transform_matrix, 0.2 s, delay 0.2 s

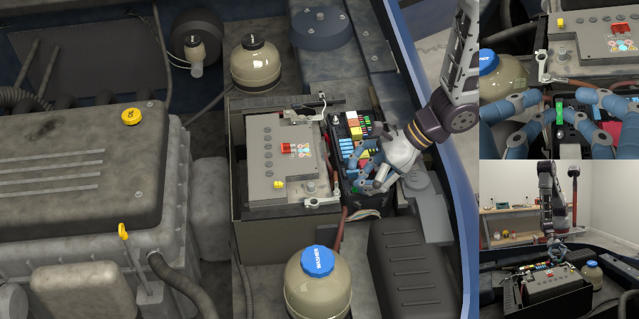R 729 -221 4, 72 5 -69, -1 -100 -7, 38, tips 18 -27 131, 18 27 131, -18 10 146, -18 -10 146. Camera 923 535 889, 5 -70 -72, -99 4 -11
matrix: 0.693 -0.006 0.720 0.729 -0.056 -0.997 0.046 -0.221 0.718 -0.073 -0.692 0.004; gripper: 0.038; thumb: 0.018 -0.027 0.131; index: 0.018 0.027 0.131; middle: -0.018 0.010 0.146; ring: -0.018 -0.010 0.146

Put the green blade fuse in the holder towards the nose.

matrix: 0.739 -0.003 0.673 0.734 -0.059 -0.996 0.061 -0.222 0.671 -0.085 -0.737 0.002; index: 0.018 0.026 0.131; middle: -0.018 -0.010 0.137; ring: -0.018 0.010 0.137
